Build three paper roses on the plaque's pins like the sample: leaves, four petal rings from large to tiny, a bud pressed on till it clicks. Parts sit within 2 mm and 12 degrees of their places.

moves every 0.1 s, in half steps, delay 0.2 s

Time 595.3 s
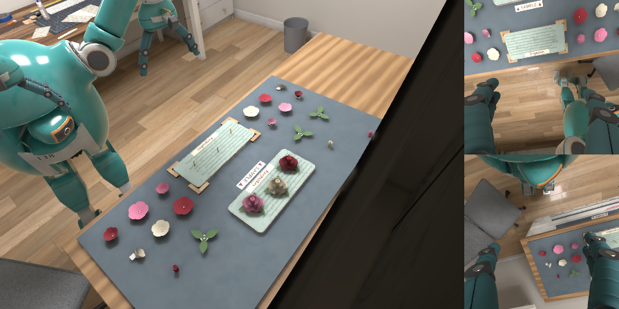C549 R375597374501600501580499560126t500425646i512574647m488574647e318553327 L450595418500600501420500440126t500575645i512426647m488426647e430553488

hold
B500501500
B500503500
B500506501
B501510501
B501513501
B501516501
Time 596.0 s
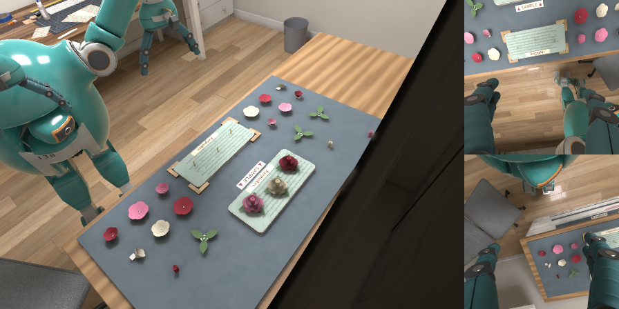C549 R376597374501600501580499560126t500425646i512574647m488574647e320553327 L451595419500600501420500440126t500575645i512426647m488426647e431553489

B501519502
B501522502
B501525502
B502527502
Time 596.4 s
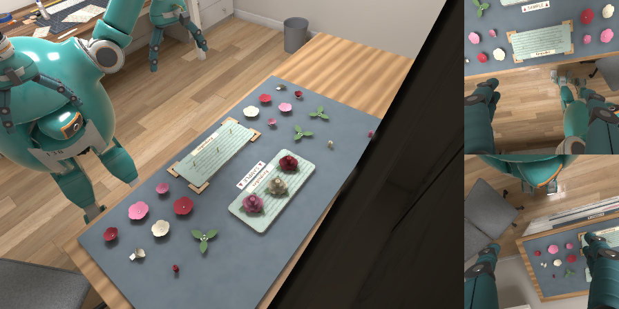C549 R381597378501600501580499560126t500425646i512574647m488574647e326553331 L456595423500600501420500440126t500575645i512426647m488426647e436553493

B502529503
B502531503
B502533503
B502535503
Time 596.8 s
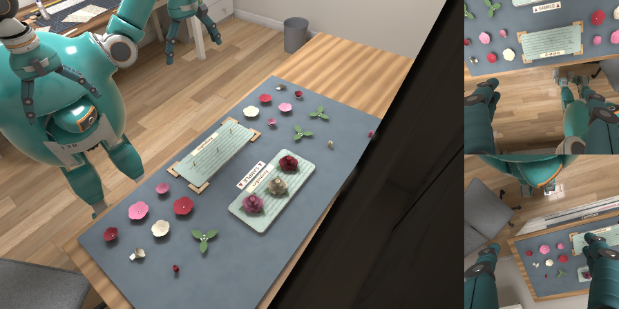C549 R390597384501600501580499561126t500425646i512574647m488574647e336553337 L465595430500600501421500439126t500575645i512426647m488426647e445553500

B502536503
B502537503
B502538503
B502539504
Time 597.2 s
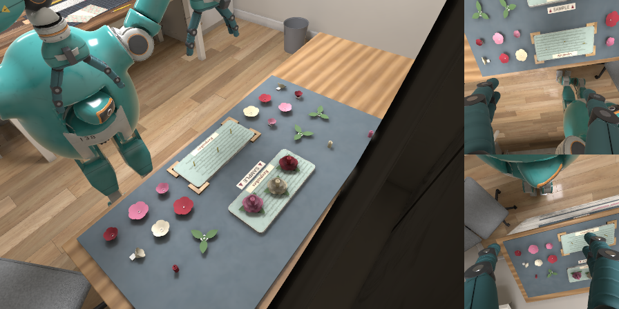C549 R405597394501600501579499561126t500425646i512574647m488574647e349553346 L479595440500600501421500438126t500575645i512426647m488426647e457553509

B502540504
B502540504
B502539503
B502539503
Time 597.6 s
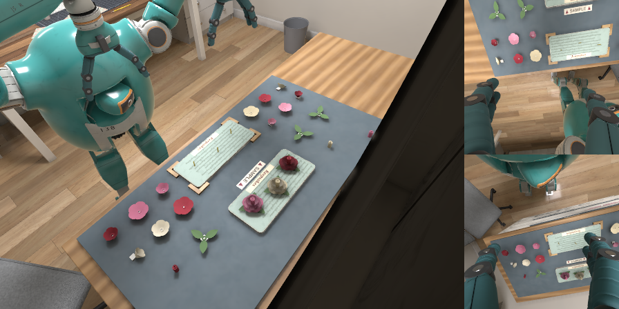C549 R419597404501600501578499562126t500425646i512574647m488574647e364553355 L493595451500600501422500438126t500575645i512426647m488426647e470553520

B502538503
B502537504
B502536503
B502535503
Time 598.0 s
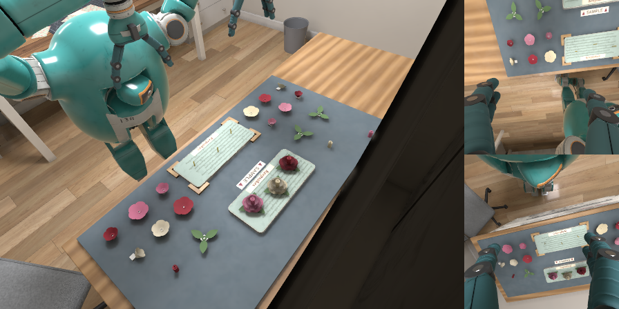C549 R432597413501600501578499563126t500425646i512574647m488574647e379553365 L505595461500600501422500437126t500575645i512426647m488426647e483553531

B502533503
B502531503
B502529503
B501527502
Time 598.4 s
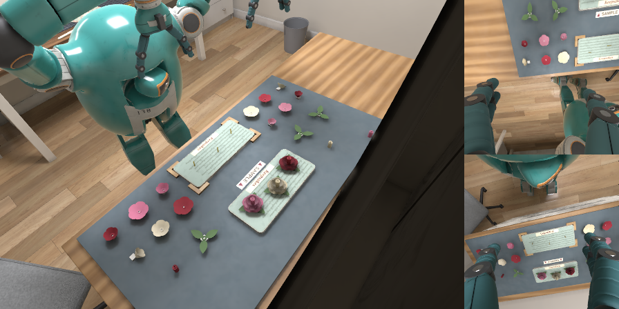C549 R447597424500600501577499564126t500425646i512574647m488574647e392553374 L519595473500600501423500436126t500575645i512426647m488426647e495553541

B501524502
B501521502
B501518502
B501516501
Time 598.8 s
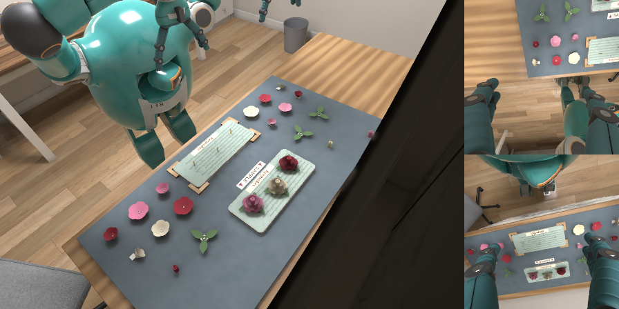C549 R455597431500600501577499564126t500425646i512574647m488574647e403553381 L528595480500600501424500436126t500575645i512426647m488426647e504553549

B501513501
B501509501
B500506501
hold
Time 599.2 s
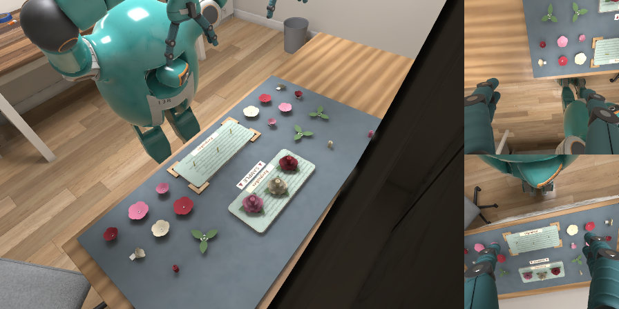C549 R462597436500600500576499565126t500425646i512574647m488574647e409553385 L535595486500600501424500435126t500575645i512426647m488426647e510553554

hold
hold
hold
hold
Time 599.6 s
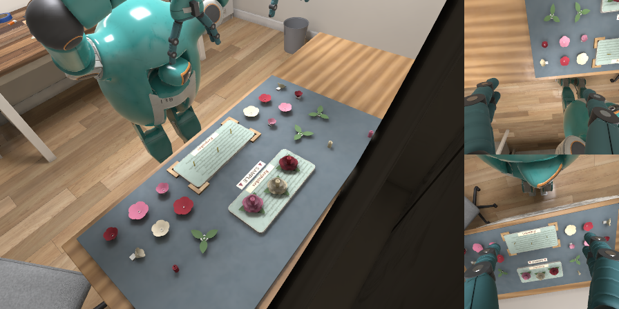C549 R463597437500600500576499565126t500425646i512574647m488574647e410553386 L536595487500600501424500435126t500575645i512426647m488426647e511553555

hold
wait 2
R500502500 L500504500
R502514498502500500500e522538484 L502516498502500500500e519526498
R503532496502500502500e543578472 L503532496502500502500e536556495
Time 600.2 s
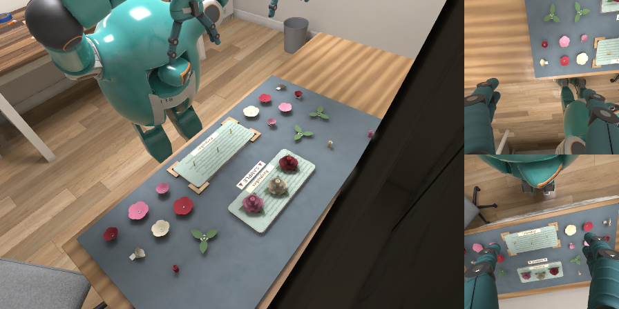C549 R463597437501600501576499565126t500425646i512574647m488574647e410553386 L536595487500600501424500435126t500575645i512426647m488426647e511553555

R505548497502500502500e549596471 L505546495502500502500e544580495
R502550500e545592479 L502548498e543588499
R500548502e538584483 L500548502e539586500
R497544504e533572491 L497544504e533578497
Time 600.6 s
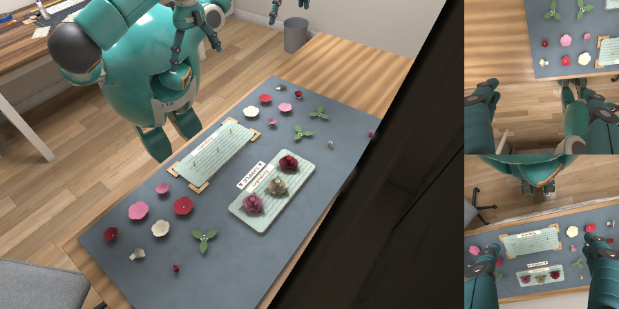C549 R464604436499600502576499565126t500425646i512574647m488574647e417567382 L536601486499600502424500435126t500575645i512426647m488426647e517563554

R498540502e526562493 L498540502e526570495
R500538502e524560495 L498538502e524568495
R500538502e523558497 L500538502e524566493
R500536502e521554498 L500536502500500500500e522562494
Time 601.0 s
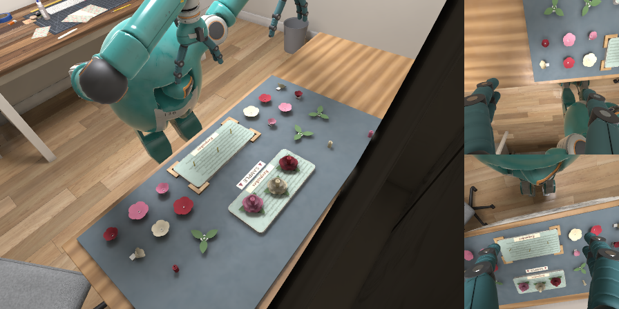C549 R464613437500600502576499565126t500425646i512574647m488574647e424583379 L536610486499600501424500435126t500575645i512426647m488426647e524581553

R500534502e521552498 L500534502e520560494
R498530502498500500500e520550500 L498532502498500500500e513552495
R498522502e520544504 L498522502e501536496
Re514528503
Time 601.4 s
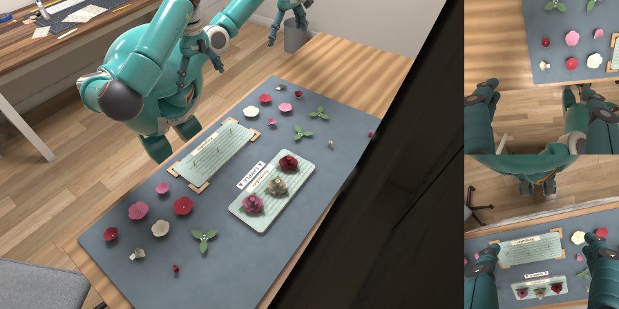C549 R464621437500600501576499565126t500425646i512574647m488574647e429596378 L536619486499600501424500435126t500575645i512426647m488426647e530595552

R500500502
R500498500500500498500
hold
hold
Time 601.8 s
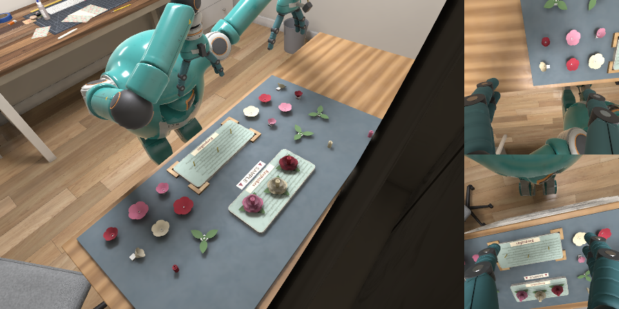C549 R463624437500600500576500565126t500425646i512574647m488574647e432601379 L536622487500600500424500435126t500575645i512426647m488426647e529599552

R500502500
L502502500
L504504499498496502500
L511506498497492504500
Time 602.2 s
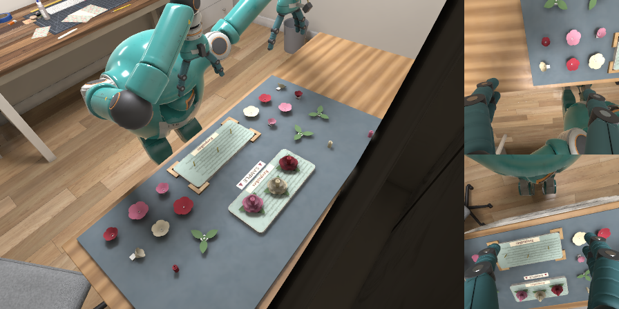C549 R463625437501600501576499565126t500425646i512574647m488574647e432602379 L536622487500600501424500435126t500575645i512426647m488426647e530599552

L515508497497488505500e505510503
L517512495494486507500e505512503
L522516492492484507500e512520502
L527520489492480509500
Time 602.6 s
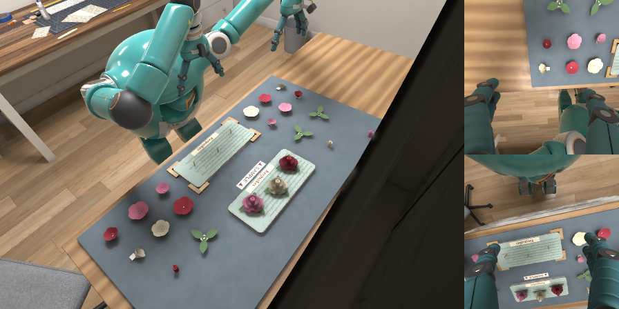C549 R463625437501600501576499565126t500425646i512574647m488574647e432602379 L538623486497600499428497431126t500575645i512426647m488426647e531601552

L528522485494478511500
L528526481495476513500e519526490
L529528478495474513500e523530486
L531532470495474513500e526532481
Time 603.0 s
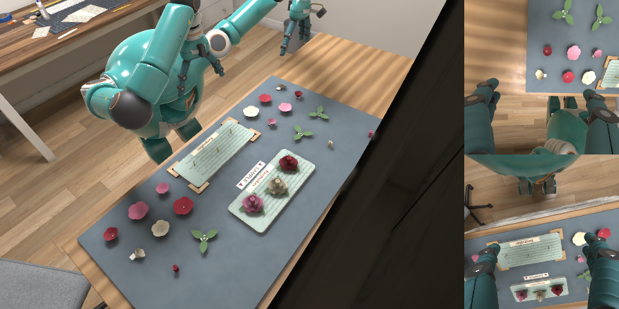C549 R464625437501600501576499565126t500425646i512574647m488574647e432602379 L543628483490599492440487421126t500575645i512426647m488426647e534606551

L528532463497476514500e526528475
L527536461501476515500e527526469
L522534455503476513500e526522465
L519536451504476511500e525518458
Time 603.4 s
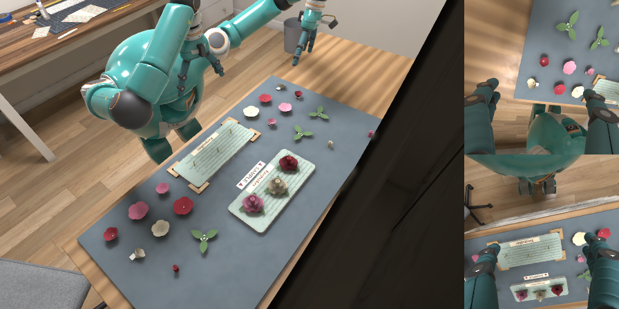C549 R463625437501600501576499565126t500425646i512574647m488574647e432602379 L549635476481597487458480411126t500575645i512426647m488426647e540613547

L517534446506476509500e521512457
L513530446509478506500e520506453
L510526445509478504500e516498452
L507526446512480502500e515496450
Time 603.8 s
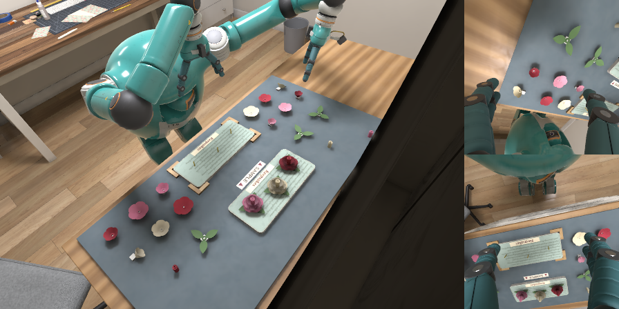C549 R463625437501600501576499565126t500425646i512574647m488574647e432602379 L553642465476596487477481405126t500575645i512426647m488426647e545617538

L507522448513480499500e510490451
L506518452511480496500e508486453
L505512458511482494500e503480458
L504510462512484492500e500476459
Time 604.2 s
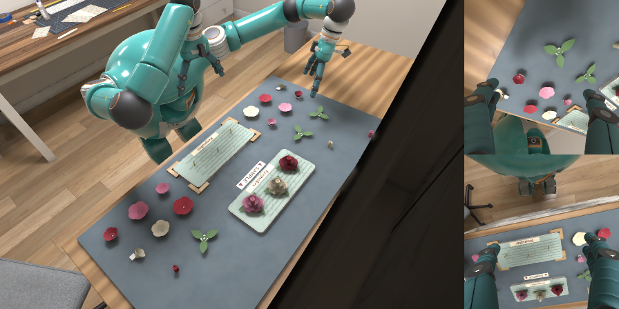C549 R463625437501600501576499565126t500425646i512574647m488574647e432602379 L555647454477597492492490401126t500575645i512426647m488426647e548616527

L505506466510484490500e500480463
L506504471508486491500e499482467
L507502477508488491500e495480474
L506500483506490491500e496482479
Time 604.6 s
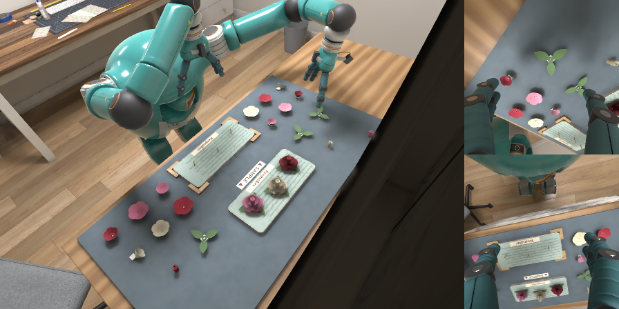C549 R463625437501600501576499565126t500425646i512574647m488574647e432602379 L556649447482598497502498400126t500575645i512426647m488426647e549612518

L503498486504492493500e497488485
L502498490503494495500e496488489
L503500495503496496500e498492491
L503498496500498498500
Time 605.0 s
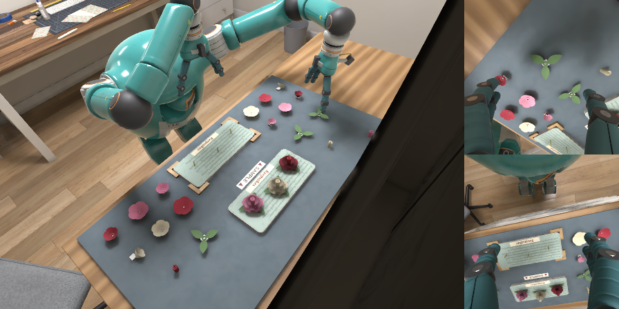C549 R463625437501600501576499565126t500425646i512574647m488574647e432602379 L557649442489599501511502401126t500575645i512426647m488426647e548608513

hold
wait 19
Rt500501500i500499500m500499500 Lt500499500i500501500m500501500
R500502492t500509500i500491500m500491500 Lt500491500i500509500m500509500
R500506480500502500500t500512500i500488500m500488500e482496488 L500502500t500488500i500512500m500512500
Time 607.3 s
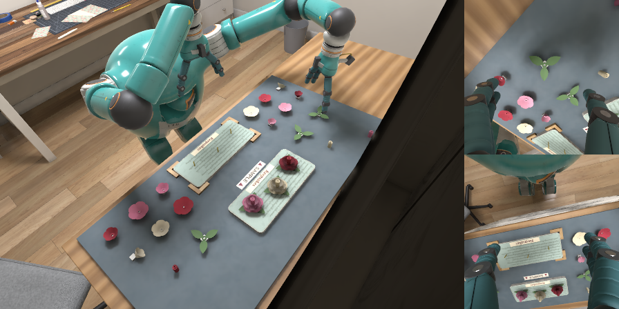C549 R463625437501600501576499565126t500425646i512574647m488574647e432602379 L558649442490599501512502401126t500575645i512426647m488426647e548607512

R502514462500504500500t500511500i500489500m500489500e460488475 L500504500t500489500i500511500m500511500
R501518445498506500500t500508499i500490499m500490499e441482467 L500504500t500491500i500511500m500511500
R501522429498510500500t500507500i500489500m500489500e430480465 L500504500t500493500i500511500m500511500
R501526416498512500500t500506500i500489500m500489500e420480465 L500506500t500494500i500511500m500511500
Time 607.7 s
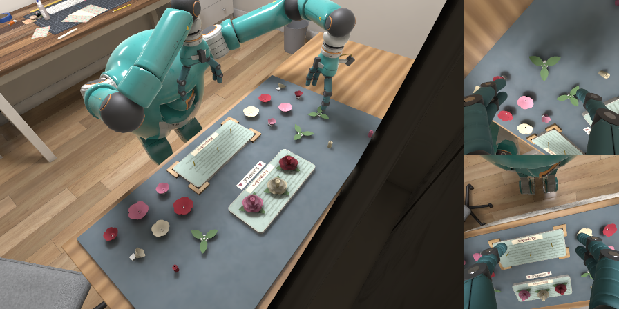C549 R464627431501600500577499563107t500437646i512561647m488561647e427601376 L558649442490599501512502401108t500563646i512438647m488438647e548607512

R502528413498512500500t500506500i500488500m500488500e420480471 L500508500t500494500i500511500m500511500
R502530413498514500500t500507500i500489497m500489497e436500472 L498512500t500494499i500511497m500511497
R502528413498516498500t500507500i500489493m500489493e453520472 L500512500t500493499i500511493m500511493
R502528413496518497500t500508500i500488487m500488487e459526473 L500512498t500492500i500512488m500512488
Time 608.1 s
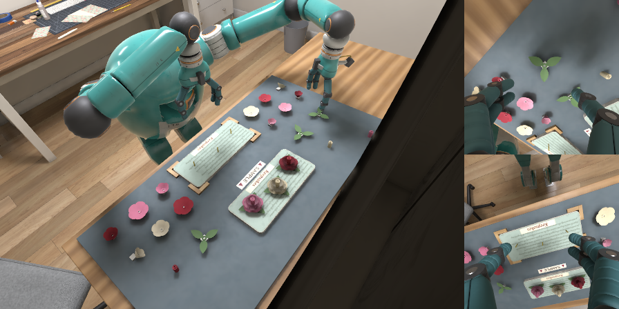C549 R464633414501600499583500556087t500445646i512548647m488548647e411597369 L558651442490599501512503401087t500555646i512451647m488451647e548608513

R502528413496518499500t500509498i500488487m500488487e464524478 L500512498t500491498i500512486m500512486
R504530415496518499500t500509494i500489490m500489490e467524481 L500514500t500491495i500511490m500511490
R504530413496518499500t500509491i500497495m500497495e471522484 L500516500t500491492i500504495m500504495
R502528413496518499500t500510487i500498498m500498498 L500518500t500490488i500503498m500503498
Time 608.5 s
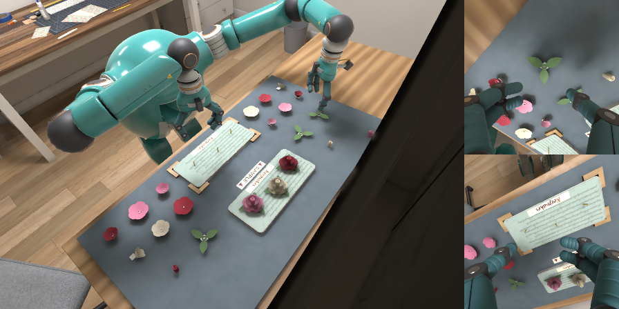C549 R465638397502600498589499546064t500453646i512534635m488534635e402601363 L558653442490599501512503401065t500547645i512465636m488465636e548609513

R502528413496520497500t500511489i500498500m500498500 L500518500t500489488i500503499m500503499
R502528415496520497500t500510492 L500518500t500490492i500503500m500503500
R502528415496518499500t500501503i500498500m500498500 L500516500t500498501i500502500m500502500
R504530415496518499500t500495504 L500516500t500505505i500502500m500502500
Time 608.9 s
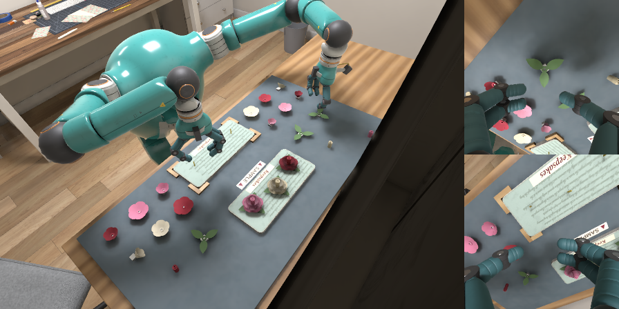C549 R465645376503600495595499532044t500468631i512529631m488529631e395606360 L558657442490599501512503401044t500532632i512472630m488472630e548610513

R504530415496518499500t500499499 L500514500t500503500i500501500m500501500
R502528415498516498500t500503496 L500512500t500498496i500499500m500499500
R502528413498516498500e497514495 L500512500i500499500m500499500
R502530413496516499500e505512497 L500510500500498500500t500496498
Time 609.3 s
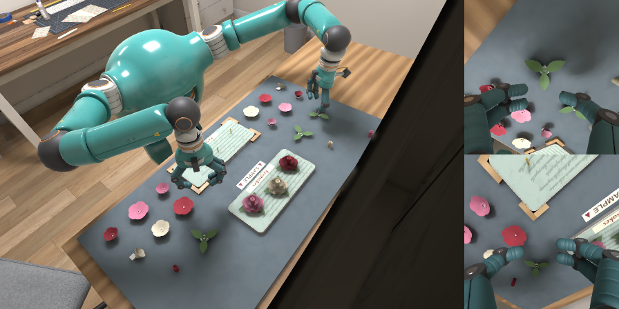C549 R466651357502600493598499518043t500467632i512527631m488527631e393611358 L557660442490599501512503401043t500533633i512474631m488474631e549611514

R504528415496514499500t500502499e509512498 L500508500
R503528417496512499500 L500508500t500498500
R502524425496510499500 L500506500
R501522439498506500500t500501500 L500506500
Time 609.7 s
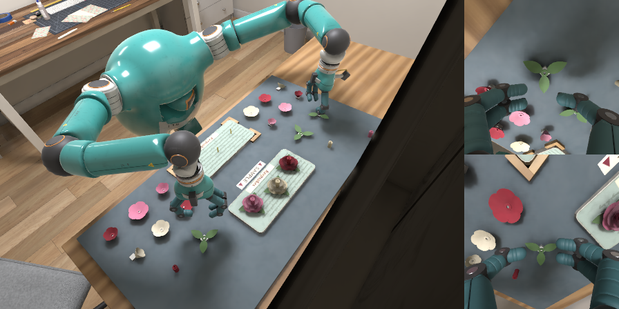C549 R466657338502600492600498507040t500471630i512527631m488527631e393614357 L557662442490599501513502401039t500529630i512473631m488473631e549612514

R501514457498504500500
R501508474
R501502488
hold
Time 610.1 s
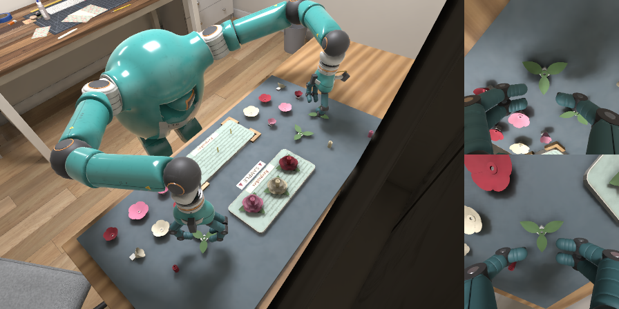C549 R467661326502600491600498503039t500472629i512527631m488527631e397617357 L557663442490599501513503401039t500528630i512473631m488473631e549612514

hold
hold
R504516499t500505500i500495500m500495500 L500516500t500495500i500505500m500505500
R507530497500500498500 L500532498
R506536499i500495500m500495500 L502538498i500505500m500505500
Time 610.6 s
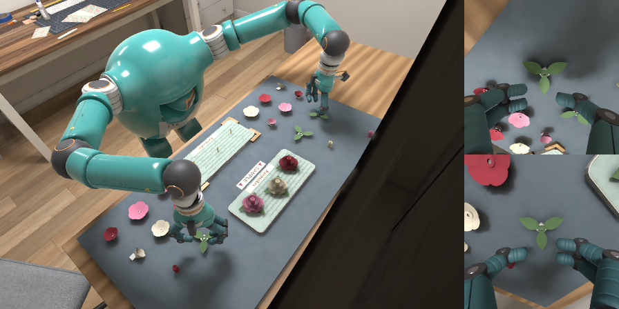C549 R467661325502600490600498503039t500472629i512527631m488527631e397618357 L557663442490599501513503401039t500528629i512473631m488473631e549612514

R504532499i500495500m500495500 L500534498t500497500i500505500m500505500
R502522498t500502500i500495500m500495500 L500522500i500505500m500505500
R500512500t500502500i500495500m500495500 L500512500t500498500i500505500m500505500
R500504500t500503500i500495500m500495500 Lt500497500i500505500m500505500
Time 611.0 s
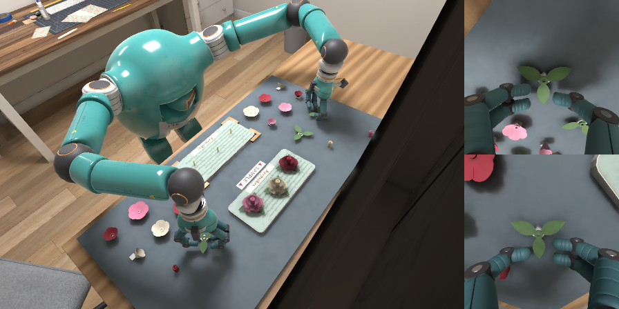C549 R468667325503600491600497503029t500476629i512523631m488523631e397621356 L558670441490599501513503401029t500524630i512477631m488477631e550614514

Rt500504500i500495500m500495500 Lt500496500i500505500m500505500
Rt500504500i500495500m500495500 Lt500496500i500505500m500505500
Rt500504500i500495500m500495500 Lt500496500i500505500m500505500
Rt500504500i500495500m500495500 Lt500496500i500505500m500505500
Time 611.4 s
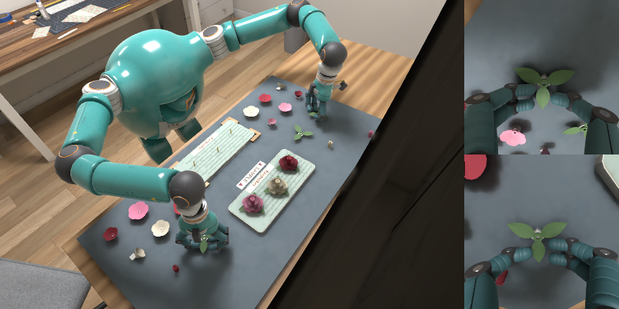C549 R468670325503600491600497503020t500479630i512516631m488516631e397622356 L558672441490599501513503401020t500521630i512484631m488484631e550615514

Rt500504500i500495500m500495500 Lt500496500i500505500m500505500
Rt500504500i500495500m500495500 Lt500496500i500505500m500505500
Rt500500499i500495500m500498500 Lt500500499i500500499m500501499
Rt500501499i500499499m500499499 Lt500499498i500501499
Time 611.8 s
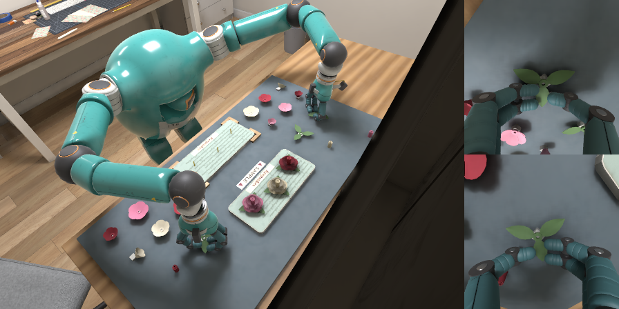C549 R468670325503600491600497503010t500484630i512511631m488511631e397622356 L557672441490599501513503401010t500516630i512489631m488489631e550615514

Lm500501498
Rm500499499 L500498500
L500488500
L498476500i500502499m500502500
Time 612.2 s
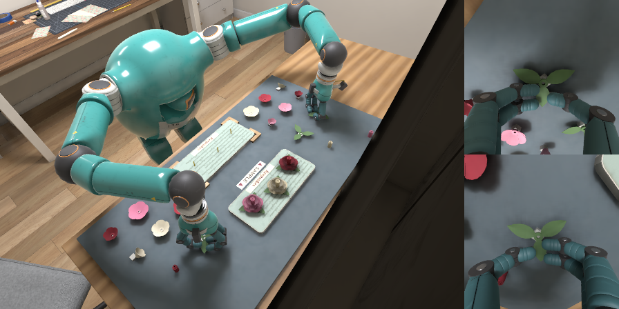C549 R468670325503600491600497503008t500484630i512509631m488510631e397621356 L557672441490599501513503401010t500516629i512489631m488489631e550615514

L484462497t500498500
L465454491e494480499
L436462483498496502500e493476492
L413478478498494502500
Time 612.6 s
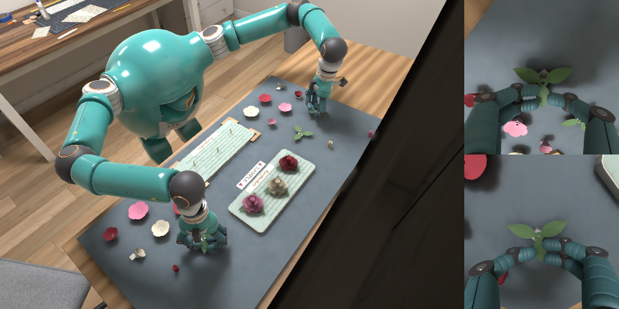C549 R468670325503600491600497503008t500484630i512509630m488510631e397622356 L557668441490599501513502401009t500516629i512490630m488489630e550613514

L403488476497494504500
L399490473497492505500
L399492475497492505500
L397492474497492504500
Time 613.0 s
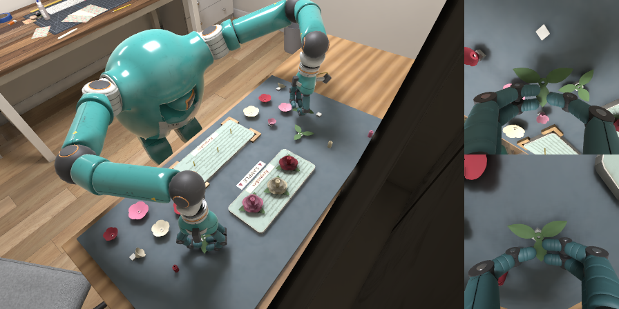C549 R468670325503600491600497503008t500484630i512509630m488510631e397622356 L539661437489599499516501401009t500516630i512490630m488490631e548609512

L399494475495492503500e493482466
L399492473495490505500e490480461
L399494473497490505500e489482455
L399494473497492505500e486482448
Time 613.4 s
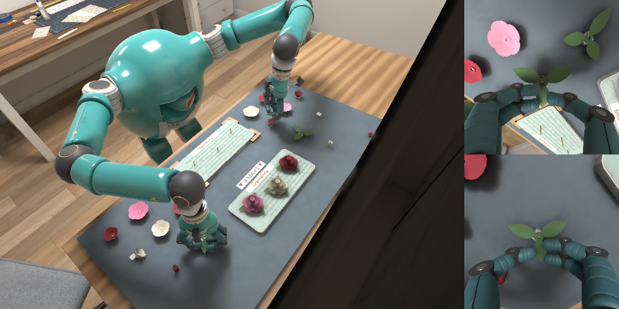C549 R468670325503600491600497503008t500484630i512509630m488510631e397621356 L517660431487599495522498403009t500516630i512490630m488490631e547607505

L399494473495492505500e481478445
L401498475495492505500
L408504479497494504500
L421508479497496504500
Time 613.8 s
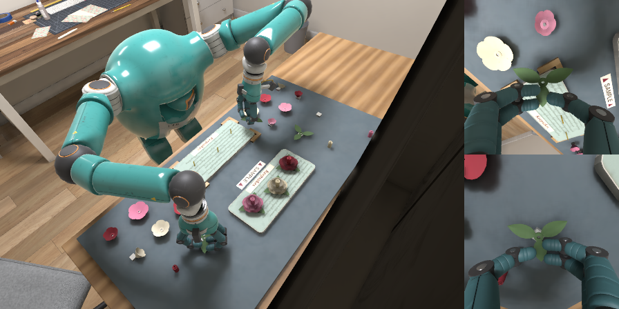C549 R468670324503600490600497503008t500484630i512509630m488510631e397621356 L495658425485598491529496404009t500516630i512490630m488490631e544602494

L446514485
L471516492
L490510498
L498504500
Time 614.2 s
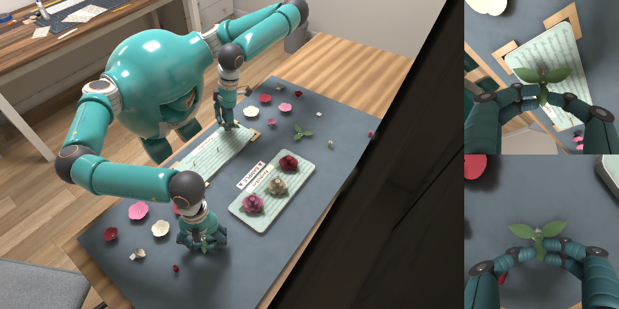C549 R468670324503600491600497503008t500484630i512509630m488510631e397622356 L479659421483598489532495405009t500516630i512490630m488490631e539600482

hold
hold
L504500501t500498499i500500501m500502499
L506502501
L506504501502502498500
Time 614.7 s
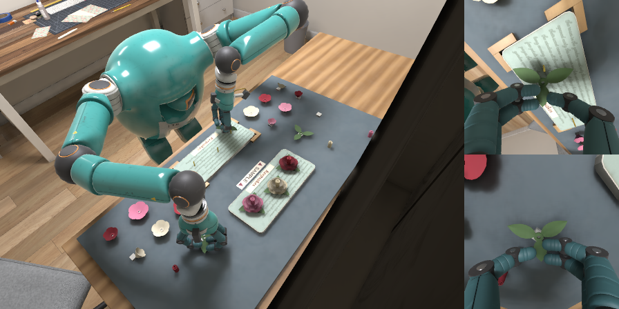C549 R468670325503600490600497503008t500484630i512509630m488510631e397622356 L477661421483598489532495406009t500516630i512490630m488490631e539600481

L508506500502504498500
L508506500
L506506501500502500500
L504508501
